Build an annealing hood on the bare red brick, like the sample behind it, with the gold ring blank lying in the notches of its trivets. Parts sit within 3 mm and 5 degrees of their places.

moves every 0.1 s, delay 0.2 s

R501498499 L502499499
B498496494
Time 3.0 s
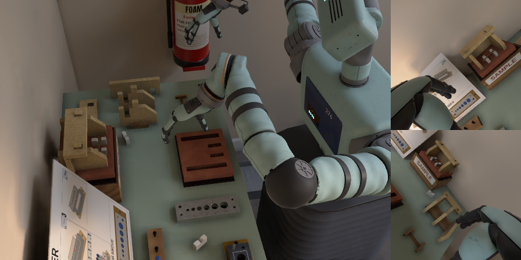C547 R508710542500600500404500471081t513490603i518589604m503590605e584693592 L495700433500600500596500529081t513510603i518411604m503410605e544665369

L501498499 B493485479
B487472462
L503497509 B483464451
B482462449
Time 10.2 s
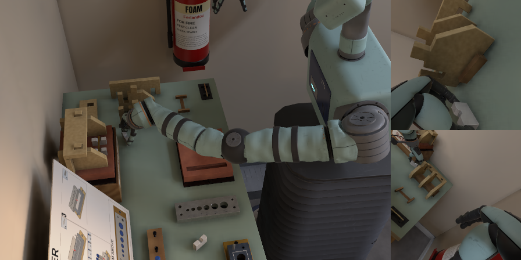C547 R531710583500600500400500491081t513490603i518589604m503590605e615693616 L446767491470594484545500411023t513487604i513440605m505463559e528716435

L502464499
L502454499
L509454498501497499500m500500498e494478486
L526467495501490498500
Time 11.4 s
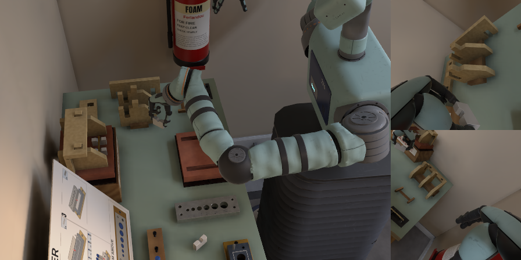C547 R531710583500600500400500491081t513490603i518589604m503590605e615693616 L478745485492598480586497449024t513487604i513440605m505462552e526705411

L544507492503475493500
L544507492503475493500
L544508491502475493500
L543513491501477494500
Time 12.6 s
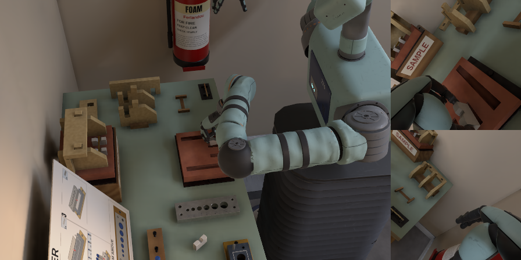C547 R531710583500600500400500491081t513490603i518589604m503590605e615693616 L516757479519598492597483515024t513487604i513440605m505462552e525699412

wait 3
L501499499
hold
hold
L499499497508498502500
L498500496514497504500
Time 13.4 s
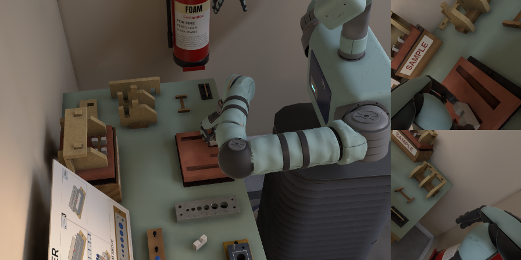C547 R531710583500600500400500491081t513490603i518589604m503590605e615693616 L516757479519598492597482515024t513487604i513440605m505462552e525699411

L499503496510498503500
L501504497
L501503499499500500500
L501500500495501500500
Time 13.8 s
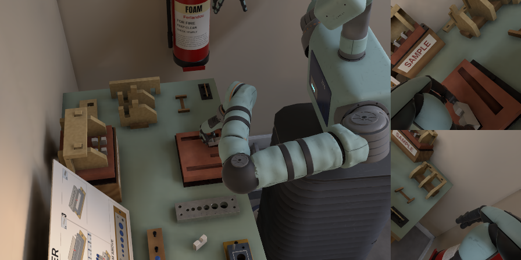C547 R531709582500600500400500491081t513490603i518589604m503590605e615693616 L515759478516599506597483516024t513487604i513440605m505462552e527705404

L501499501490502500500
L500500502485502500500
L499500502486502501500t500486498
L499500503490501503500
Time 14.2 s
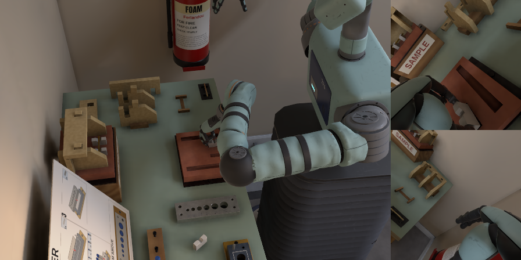C547 R531710583500600500400500491081t513490603i518589604m503590605e615693616 L515760478516598491598485516024t513487604i513440605m505462552e525700412

L501500502494501507500
L503501500497500509500
L503501500499500508500
L503501500499500506500e500502506
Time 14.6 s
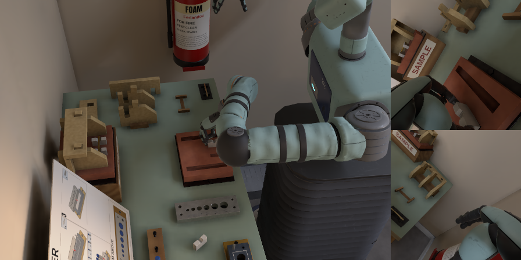C547 R531710583500600500400500491081t513490603i518589604m503590605e615693616 L515761479507598481599496516024t512488605i513441605m505462552e524696420

hold
hold
hold
L502500499t501489499i501509499
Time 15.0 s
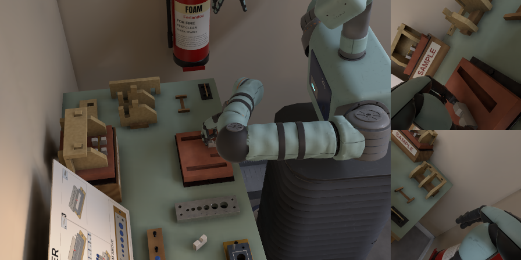C547 R531710583500600500400500491081t513490603i518589604m503590605e615693616 L515761479502598480599501516024t512488605i513441605m505462552e524697421

Lt500496500i500503500
L501499499t500501500i500499500
Lt500502500
L501498499t500502500i500499500
Lt500503500i500498500
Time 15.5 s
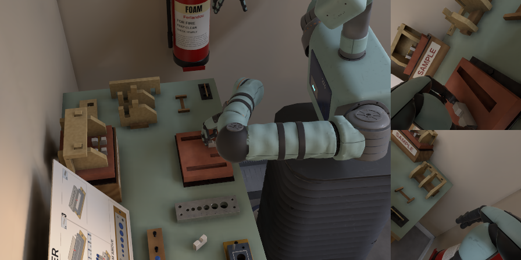C547 R531710583500600500400500491081t513490603i518589604m503590605e615693616 L515761479502598480599501516027t512490605i513439605m505462552e524697421

L501497499t500506500i500492500m500500502
L501494499i500491500m500501505
L501484499t501502500i500492500m500501507
L501475496500501500500t501499500m500501506
L499475478501506500500m500500505
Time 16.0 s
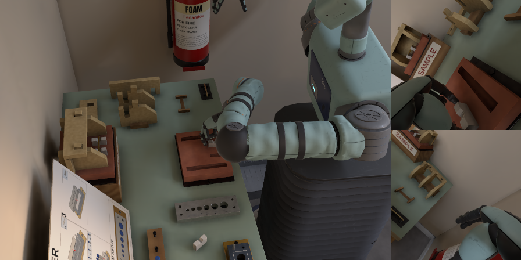C547 R531710583500600500400500491081t513490603i518589604m503590605e615693616 L515759479502598480599501516035t512495605i513431605m505463555e524694421

L496480458502511499500e509505438
L494490443504517498500m500500502e523524416
L492499436505521498500
L493503435505523498500
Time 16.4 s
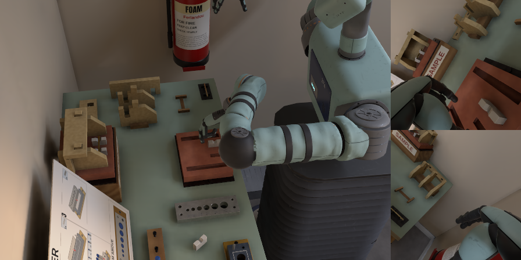C547 R531710583500600499400500491081t513490603i518589604m503590605e615693616 L514750467501598482600500503035t513493605i513429605m505463561e529695396

L494504435504524498500
L493504435504524499500
L493503436505524499500
L493503437505523498500
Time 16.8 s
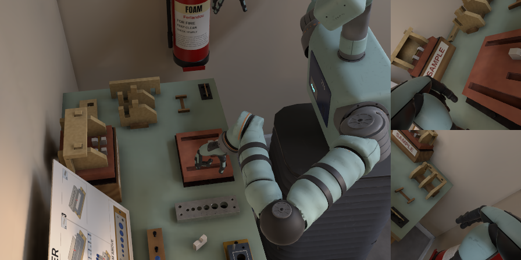C547 R531709582500600500400500491081t513490603i518589604m503590605e615693616 L510752439500599490595497468035t513493605i513429605m505464562e558699361

L492504437505522498500
L491507439505520499500
L491510446504517500500
L495514464502510500500
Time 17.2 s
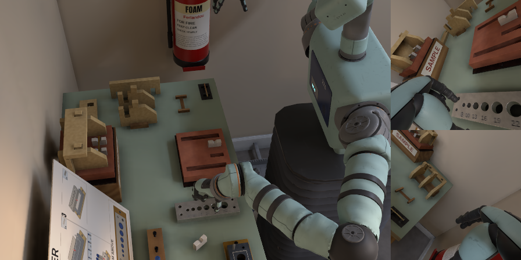C547 R531709583500600500400500491081t513490603i518589604m503590605e615693616 L507754415500600496580497440035t513493605i513429605m505464562e576691352

L499516482500504500500
L500510493
hold
hold
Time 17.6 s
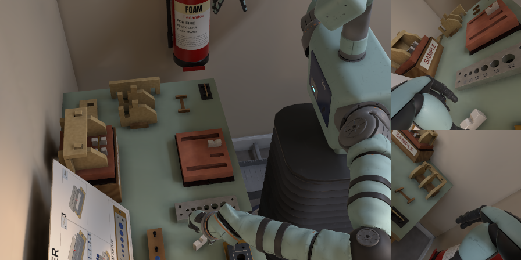C547 R531709582500600500400500491081t513490603i518589604m503590605e615693616 L505761397500600500569500428035t513493605i513429605m505464562e581692350

hold
hold
L501499500
L501499501
hold
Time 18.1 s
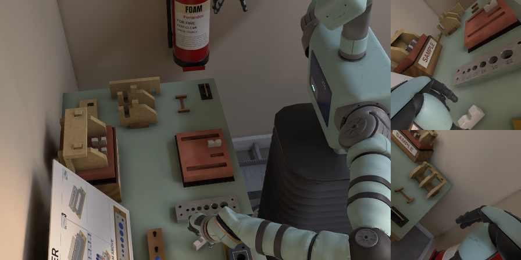C547 R531709583500600500400500491081t513490603i518589604m503590605e615693616 L504761397500600500569500428035t513493605i513429605m505464562e581692350

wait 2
Li500499500m500500501
Lt500504500i502494500m499499510
Lt500510500i504489500m499491527
Lt500515499i505485499m499467540
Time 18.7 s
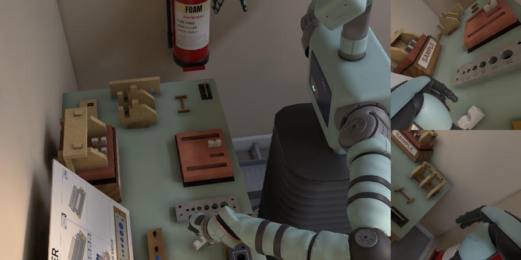C547 R531709583500600500400500491081t513490603i518589604m503590605e615693616 L504761398500600500569500428036t513494605i513427605m505464564e581692350

Lt500514498i505490499m501450533
Li504494499m501460517
Li503496499m501473503
Lt500502500m500488500
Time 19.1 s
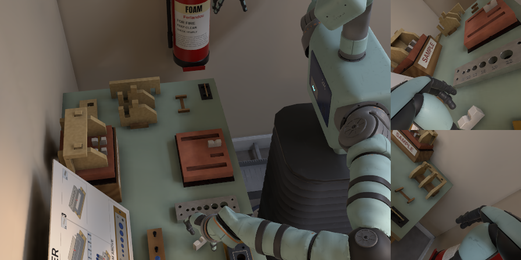C547 R531709583500600500400500491081t513490603i518589604m503590605e615693616 L504761398500600500569500428074t513508604i518414605m505429605e581692350

hold
hold
hold
L500500501t500494501i500504501m500502499
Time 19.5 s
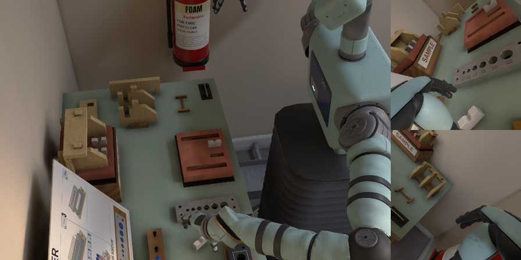C547 R531709583500600500400500491081t513490603i518589604m503590605e615693616 L504761398500600500569500428081t513511603i520411604m505410606e581692350

L500500501501501500500t500488501i500512501m500507499
Lt500488501i500516501m500512500
L501499500t500487500i500514500m500513500
Lt500488500i500512500m500513500
Lt500487500i500513500m500512500
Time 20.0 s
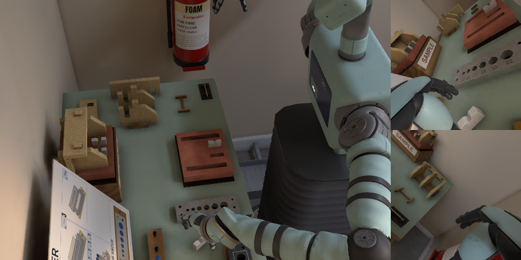C547 R531709583500600500400500491081t513490603i518589604m503590605e615693616 L504761398500600501569500427066t513500604i520424605m505419605e581693351

Lt500488500i500511500m500512500
Lt500494500i500505500m500511500
Lt500496500i500503500m500505500
Lt500501500i499500500
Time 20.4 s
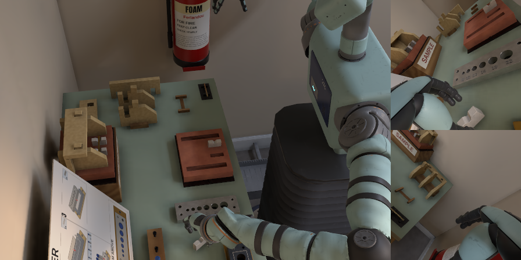C547 R531709583500600500400500491081t513490603i518589604m503590605e615693616 L504761398500600501569500427037t513486604i520438605m505434605e581693351

Lt500497500i500503500m500501500
L501500500t500499500i500501500
L500505500499500501500t500495500i500504500m500505500
L499511500499499501500t500495500i500504500
L500513500i500504500m500505500
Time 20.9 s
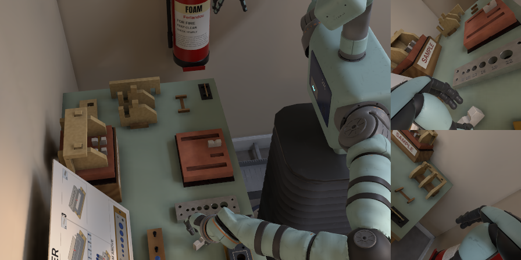C547 R531709583500600500400500491081t513490603i518589604m503590605e615693616 L504762398500600500569500427031t513483605i520440605m505438605e580694351

L501510500t500495500i500505500m500505500
L501504500t500496500i500505500m500505500
L501500500t500496500i500505500m500505500
L501499500t500496500i500505500m500505500
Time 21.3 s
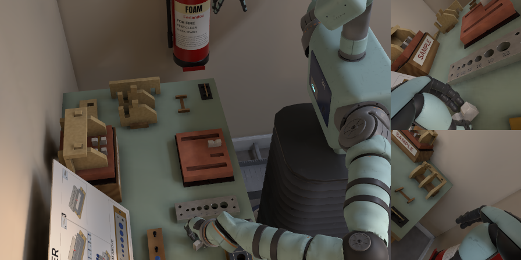C547 R531709583500600500400500491081t513490603i518589604m503590605e615693616 L504767398500600500569500428021t513478605i520445605m505444605e580696351

Lt500495500i500505500m500505500
Lt500495500i500505500m500505500
Lt500495500i500505500m500505500
Lt500498499i500501499m500501499
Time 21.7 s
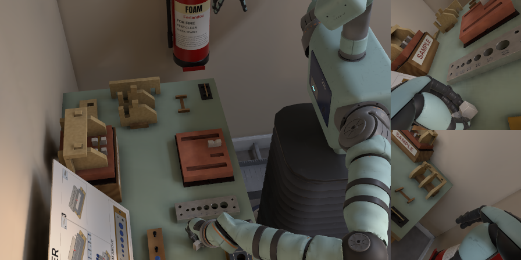C547 R531709583500600500400500491081t513490603i518589604m503590605e615693616 L504767398500600500569500428011t513473605i520451605m505450605e579696351

Lt500493497i499503498m500502498
Lt501488496i499505498m500504498
L501498500t501486496m500505498
L501492500t501488496i499506498
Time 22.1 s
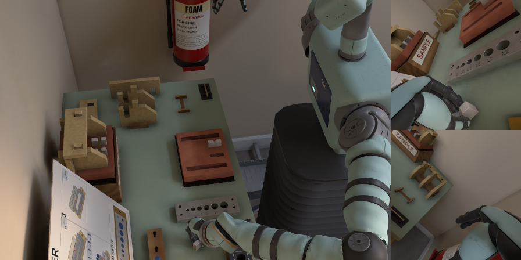C547 R531710583500600500400500491081t513490603i518589604m503590605e615693616 L504767398500600500569500428009t513473604i520452605m505451605e579696351

L501484502500501500500m500506497
L503476512498503500500i498507497
L505470524497506501500
L508475539495510501500e487492504
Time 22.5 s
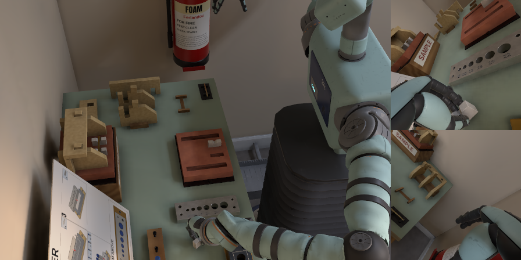C547 R531709582500600500400500491081t513490603i518589604m503590605e615693616 L504763399500600499568500427007t513471604i520452605m506451605e580693351

L511484552494513501500e475499509
L512490559493514501500
L513493561493514501500
L513495560493514501500
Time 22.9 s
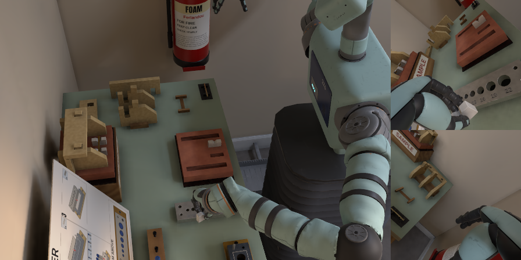C547 R531709583500600500400500491081t513490603i518589604m503590605e615693616 L507754418497600491556494417007t513472604i520452605m506451605e570693354

L512495559493514501500
L513495560493514501500
L513496560494514501500
L513500556494513501500
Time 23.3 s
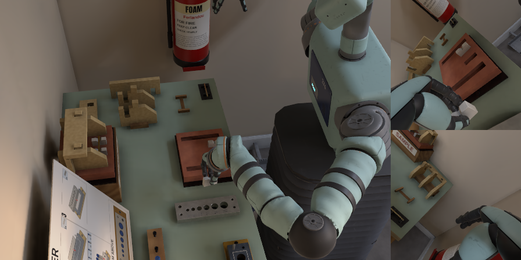C547 R531710583500600500400500491081t513490603i518589604m503590605e615693616 L512752444493598480537484408007t513472604i520452605m506451605e549697367

L512504550495511501500
L508509534498506501500
L505513516500502501500t502488496i499505498
L503509504
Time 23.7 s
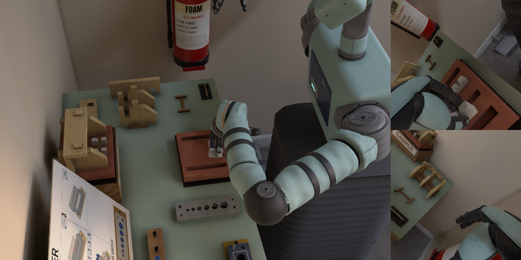C547 R531710583500600500400500491081t513490603i518589604m503590605e615693616 L517754468487595473520476405007t513472604i520452605m506451605e534699386

hold
L501499499
hold
L501499500
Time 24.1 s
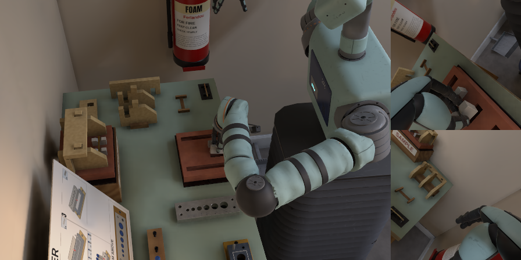C547 R531709583500600500400500491081t513490603i518589604m503590605e615693616 L518757471486595473520476405008t513471604i520452605m506451605e534701388

L501501499502500500500
L502503497504500501500
L502504497503499501500
L501504498502499501500
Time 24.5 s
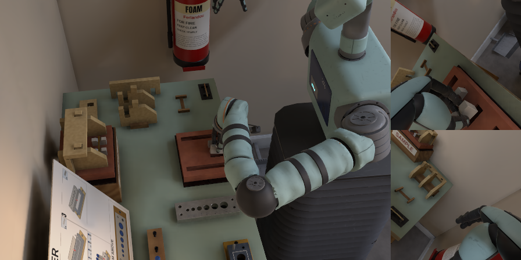C547 R531710583500600500400500491081t513490603i518589604m503590605e615693616 L518758471486596475520478404008t513471604i520452605m506451605e535703386

L500502500502500501500
L501500501504501501500
L502500499510502501500
L502500496515503500500
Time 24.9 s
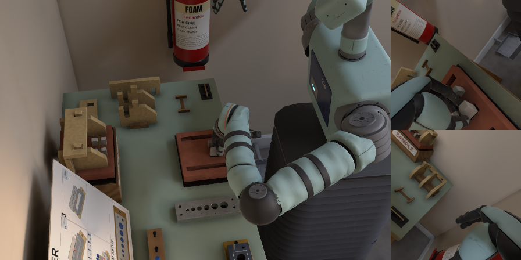C547 R531710583500600500400500491081t513490603i518589604m503590605e615693616 L518760471485597479521482404008t513472604i520452605m506451605e536706384

L503500495514502499500
L503501496511501498500
L501502497507501494500
L499501498504500491500
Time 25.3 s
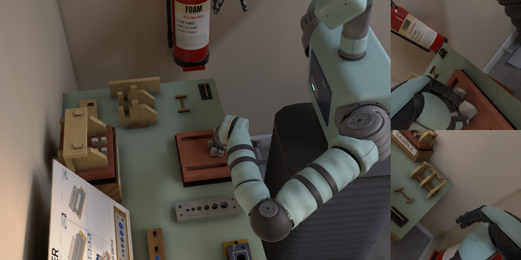C547 R531709582500600500400500491081t513490603i518589604m503590605e615693616 L518761470485599498517501402008t513472604i520452605m506451605e544712376

L498501499502500492500
L498501499501500494500
hold
hold
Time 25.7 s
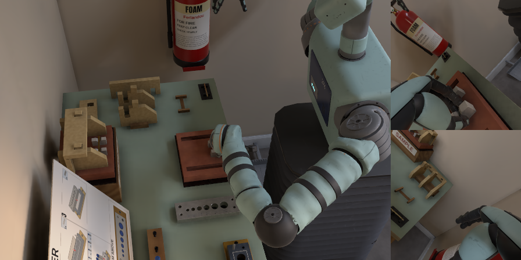C547 R531710583500600500400500491081t513490603i518589604m503590605e615693616 L518762470496600504517504402008t513472604i520452605m506451605e544711376

hold
hold
L501499499
L501500498
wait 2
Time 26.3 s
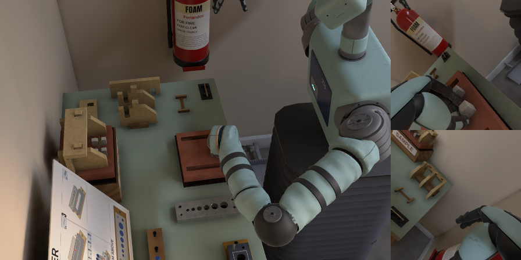C547 R531710583500600500400500491081t513490603i518589604m503590605e615693616 L518762470498600504518504402007t513471604i520452605m506451605e544711376

Lt502491498i499505499m499505498
Lt501497499i500502499m500502499
Lt500501500i500499500m500499500
Lt500501500
L501499499t500502500i500498500m500498500
Lt500503500i500498500m500498500
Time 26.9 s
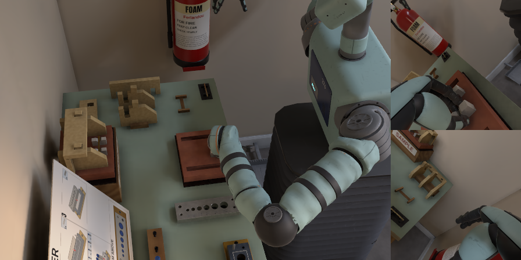C547 R531710583500600500400500491081t513490603i518589604m503590605e615693616 L518762469498600504518504402009t513472604i520450605m506450605e544711376

L501497499t500506500i500495500m500494500
L501494499t499507500i500495500
L501487499t499504500
L503477497
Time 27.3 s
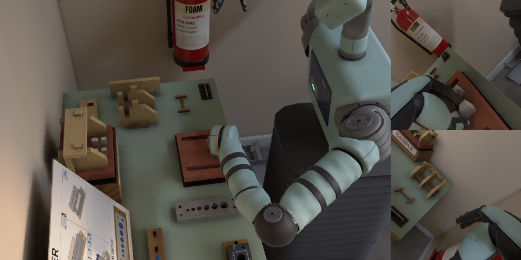C547 R531710583500600500400500491081t513490603i518589604m503590605e615693616 L518761469498600504518504402017t513476604i520447605m506446605e544711376

L507464491
L513456483
L519455474
L523461468
